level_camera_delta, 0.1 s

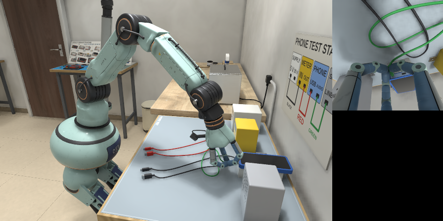R 198 447 606, 33 94 -7, 82 -25 51, 2, tips 0 -8 132, 10 6 134, -8 0 131. Base. Camera 489, -1 38 93, 100 2 0

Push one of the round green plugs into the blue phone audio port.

R503499500498500492498t500509494i484490487m514497490 B500500500
